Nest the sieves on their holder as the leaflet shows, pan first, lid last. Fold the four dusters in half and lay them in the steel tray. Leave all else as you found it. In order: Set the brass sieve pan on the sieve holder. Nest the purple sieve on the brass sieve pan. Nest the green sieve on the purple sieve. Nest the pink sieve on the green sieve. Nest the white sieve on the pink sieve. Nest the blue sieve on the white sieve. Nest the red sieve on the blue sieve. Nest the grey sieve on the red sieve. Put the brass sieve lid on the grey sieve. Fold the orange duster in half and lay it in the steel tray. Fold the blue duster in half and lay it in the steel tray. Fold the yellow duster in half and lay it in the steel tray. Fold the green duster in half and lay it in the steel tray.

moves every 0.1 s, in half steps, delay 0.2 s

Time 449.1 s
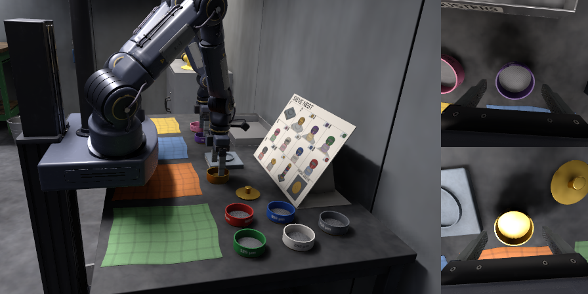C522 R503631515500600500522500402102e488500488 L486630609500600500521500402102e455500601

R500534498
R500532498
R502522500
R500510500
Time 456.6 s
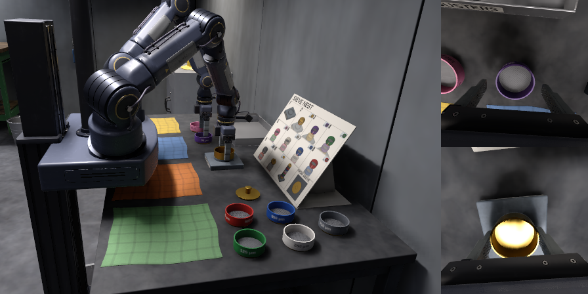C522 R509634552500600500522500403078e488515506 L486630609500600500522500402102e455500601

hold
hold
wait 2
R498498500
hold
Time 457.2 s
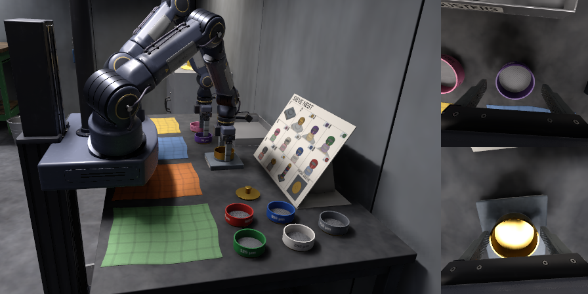C522 R509634552500600500522500403099e488515506 L486630609500600500522500402102e455500601

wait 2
L498504498
R498498498 L498510498
R498484498 L498518498
R498468498 L498524498
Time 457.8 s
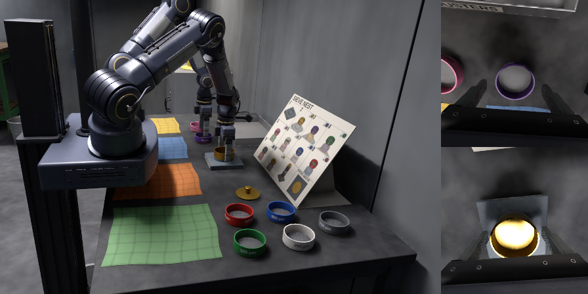C522 R509634552500600500522500403099e488515506 L486631609500600500521500402102e456500601

R498458498 L499528496
R498458498 L501526496
R498466498 L500520498
R498474500 L500514498
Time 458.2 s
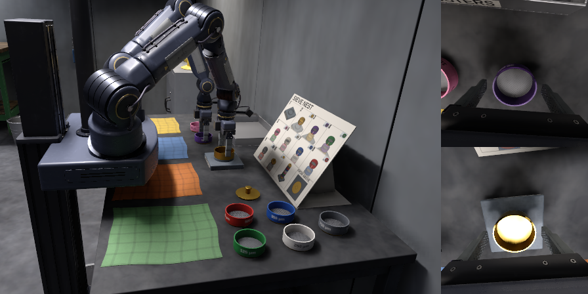C522 R509627552500600500522500403099e487510504 L486637609500600499521500402102e460504602

L498506498
R498494498
hold
L498498498500500500460
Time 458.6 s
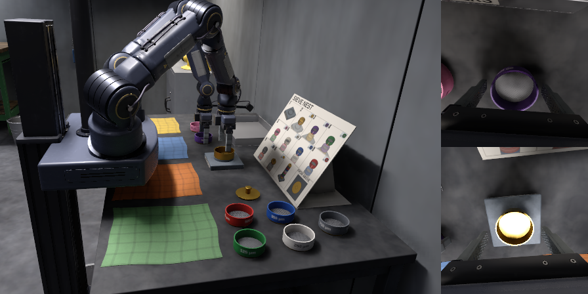C522 R509623552500600500522500403099e486508503 L486639609500600500522500402102e461506602

L498498498500500500460
L498498500500500500460
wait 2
L500498498500500500467
hold
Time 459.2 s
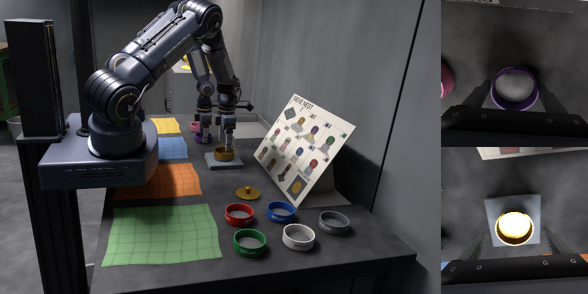C522 R509623552500600500522500403099e486508503 L486639609500600499521499402079e461506603

L498498498
hold
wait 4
R499494485500500498503 L498490498
R502488470 L498480498
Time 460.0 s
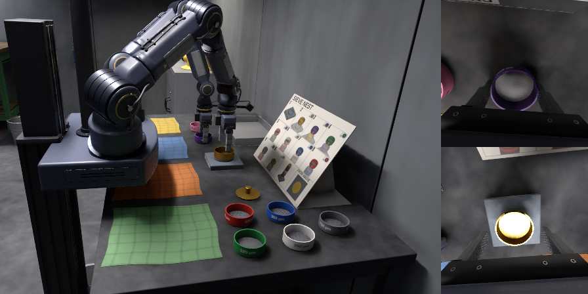C522 R509623552500600500522500403099e486508503 L486639609500600499522499402078e461506603

R505484450 L498468498
R507486430 L501458496
R507492411 L502448492
R508494397 L505442487
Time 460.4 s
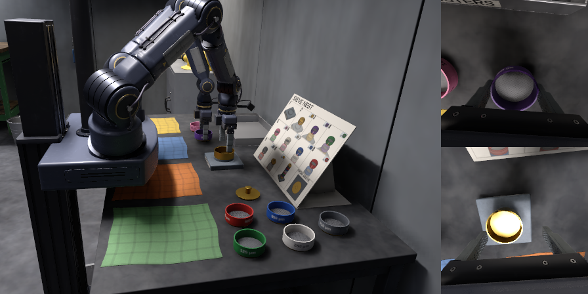C522 R510621543501600500522500403102e486503497 L486633609500600499522499402078e458502601

R509496391 L507444475
R511498392 L512452466
R512500386 L516460456
R510500390 L517470448
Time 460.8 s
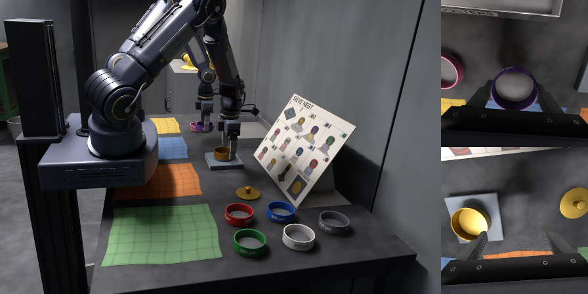C522 R513620521501600500522500403102e488497483 L488622604500600499521499402078e452494597

R510498390 L519482441
R510498390 L521490439
R512498390 L523494442
R512500390 L521494441
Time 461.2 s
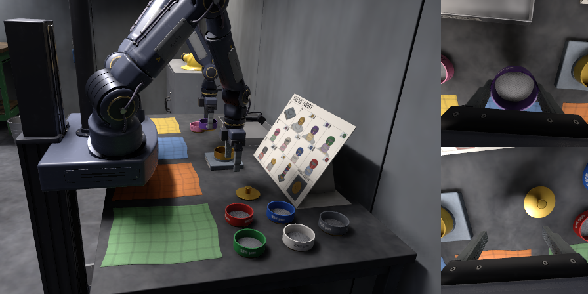C522 R515620499501600501523500403102e489494469 L493618593499600500521500402078e454491590

R510500390 L521496441
R509498391 L521496441
R510498390 L523496442
R512498390 L521496441
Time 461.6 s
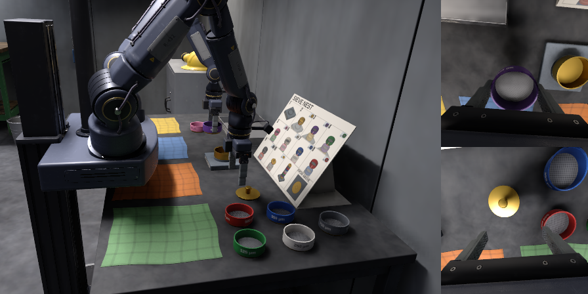C522 R517620476501600501522500403102e488492454 L497618581499600499522500402078e458491583

R510500390 L521498441
R509500391 L521498441
R511498394 L521498443
R511498392 L521500441
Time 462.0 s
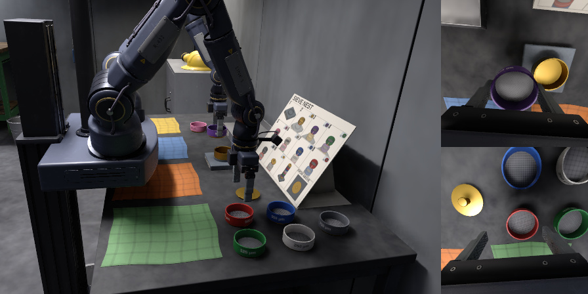C522 R520620453501600501522500403102e486492438 L502617569499600500522500402078e462491576

R511504394 L521502441
R508514395e493524439 L521506443
R508526414500500500500 L518514455
R505536438 L512518466
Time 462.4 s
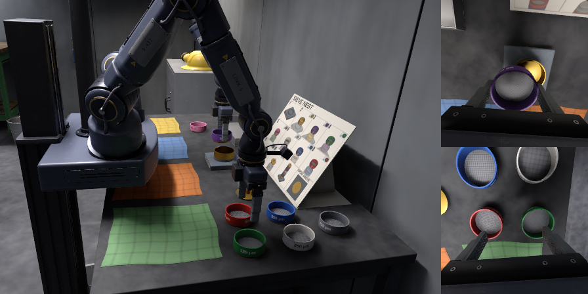C522 R523622431501600501522500403102e483495426 L507618557499600500522500402078e467493568

R503538468 L506520481
R499532485 L502518492
R497518497 L500510500
R498506502
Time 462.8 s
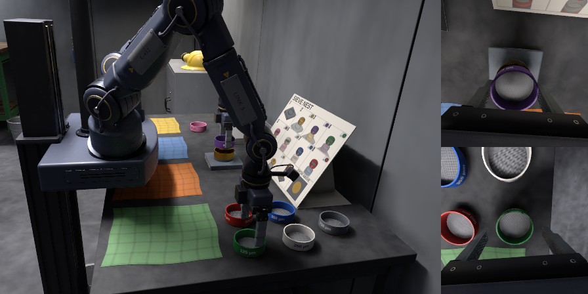C522 R524629422500600501523501403102e486502420 L509622552499600500521500402078e471496564

L498498502
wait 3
L497498503
R497496503
L497500503
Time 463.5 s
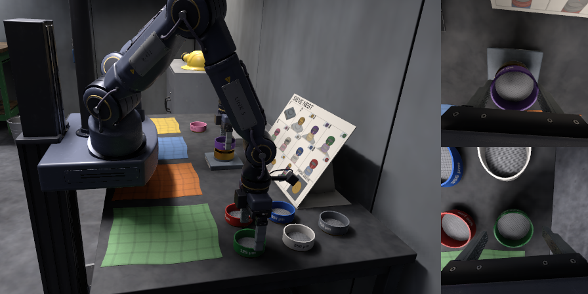C522 R524631422500600501522501403102e487502420 L509623552499600499521500402078e471497564

hold
hold
hold
L498500502
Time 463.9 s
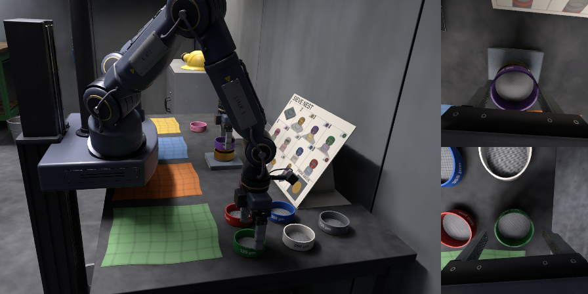C522 R524630422500600501522501403102e487502420 L509623552499600499521500402078e471497565

L496504501
L495506503
L498506502
L498506502
L498506500
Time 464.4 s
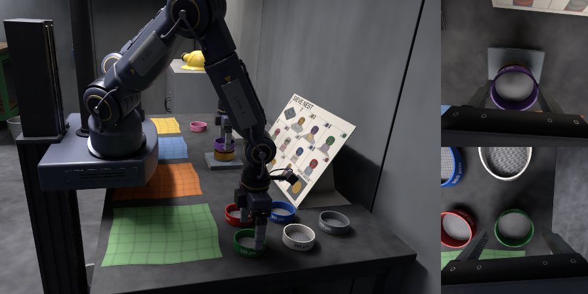C522 R524630422500600501522501403102e487502420 L509624552499600500521500402078e472497565

L498506502
L498506502
L498506502
L498504502
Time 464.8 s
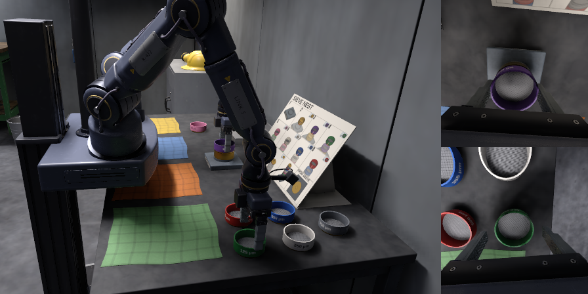C522 R524630422500600501522501403102e487502420 L509626552499600499522500402078e473498564

L498504502
L498506500
L498508500
L498498502
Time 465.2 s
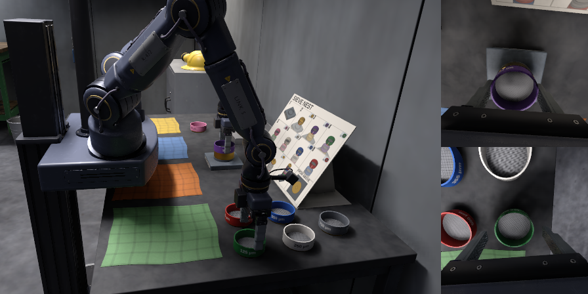C522 R523630422500600501522501403102e487502420 L509627552500600500521500402078e473499564

hold
hold
hold
L498498500
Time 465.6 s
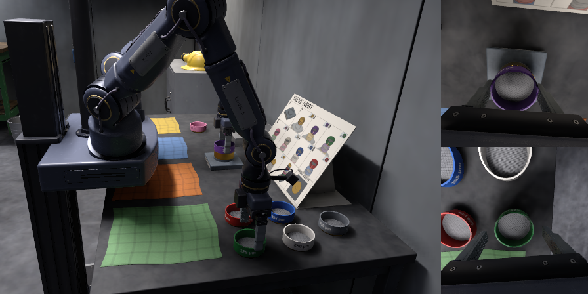C522 R524630422500600501522501403102e487502420 L509627552499600500522500402078e473499564

hold
L500498500500500500521
hold
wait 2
L498500502
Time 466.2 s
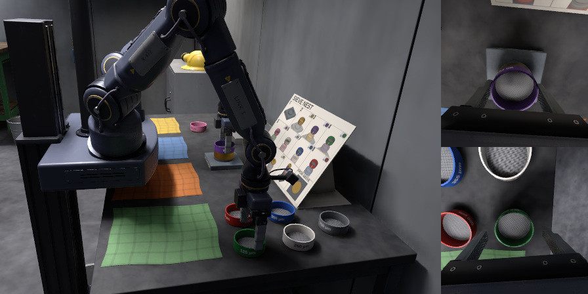C522 R524630422500600501522501403102e487502420 L509626552499600500521500402095e473499564

hold
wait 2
R498504502 L498492502
R498510502 L498484502
R498516502 L496474501
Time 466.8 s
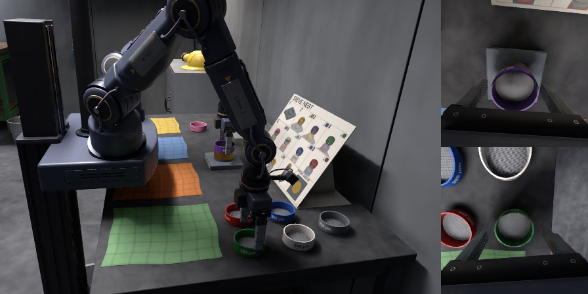C522 R524631422500600501522501403102e487502420 L509626552499600500522500402099e473499564

R498522502 L496468501
R498526502 L498466502
R498524500 L498468502
R498520500 L498472502
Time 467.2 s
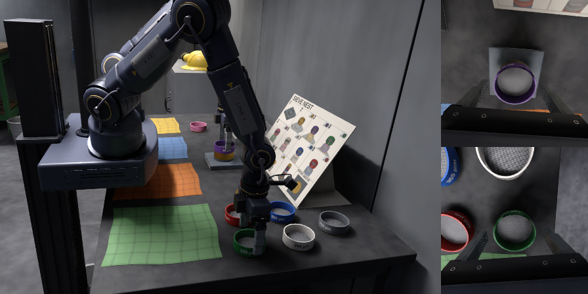C522 R523635422500600501522501403102e490506420 L509620552499600500521500402099e469495565

R500514502 L496480501
L498488502
L498496502
hold
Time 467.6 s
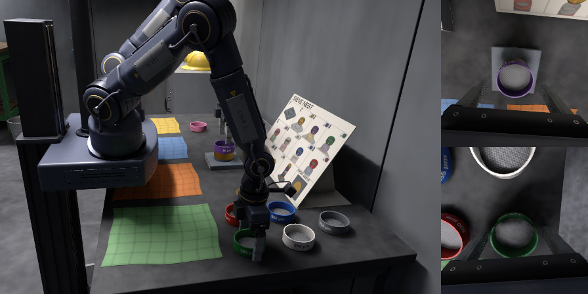C522 R524639422500600501522501403102e492508420 L508616552499600500521500402099e466493566

R498498502500500500460
R498498500500500500460
R498498500500500500460
R498498502500500500463
hold
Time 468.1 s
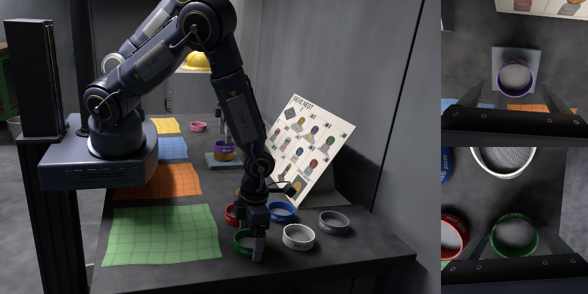C522 R524639422500600501522501403085e492508420 L509616552499600500521500402099e466493566

hold
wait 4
R498486502 L496496509500500498503
R498470502 L492492519
R499452504 L487488530
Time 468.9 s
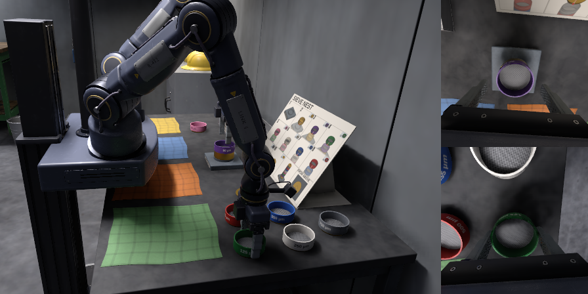C522 R523639422500600501522501403078e491508420 L509616552499600500521500402099e466492566

R498440508 L485488540
R495430523 L483490552
R493428541 L481492559
R492440566 L478494565
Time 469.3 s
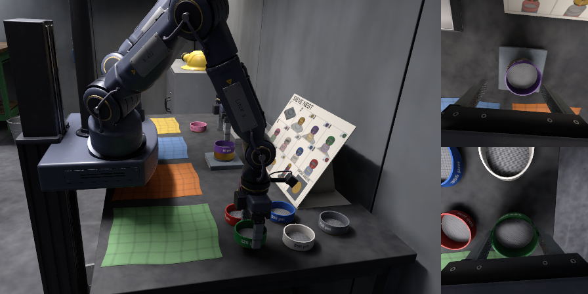C522 R523629423500600501522501403078e485499422 L506614559500600500521500402102e462490571

R490460582 L477496567
R488478592 L477498567
R488486594 L477500567
R487490596 L478500565
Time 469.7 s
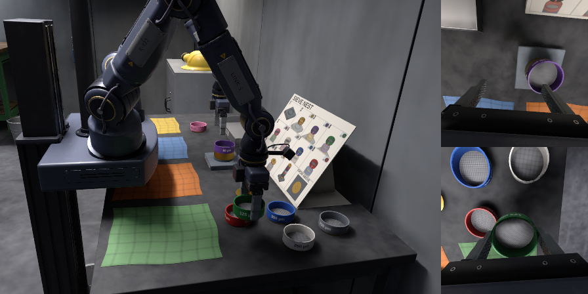C522 R522618437500600500522500403078e481492430 L502613572500600500521500402102e458489579

R488492594 L478502563
R488492594 L478502565
R488492594 L478504565
R488490592 L480504563
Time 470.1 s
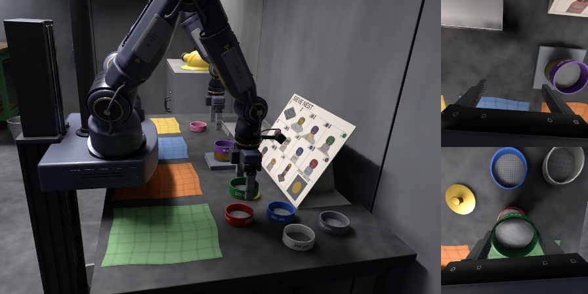C522 R520616457500600500522500403078e483490441 L498613586500600500521500402102e454489586

R488492594 L480504563
R490490594 L478506565
R490492594 L478506563
R488492592 L479506561
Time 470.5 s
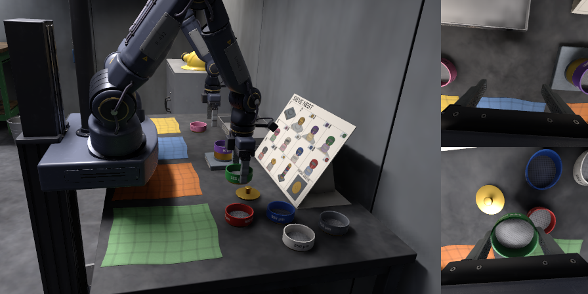C522 R517615477500600500522500403078e485489452 L494615599500600499521499402102e450491593

R488492592 L478506563
R488490592e505508550 L478506563
R488490594 L478506563
R488492592 L479506561
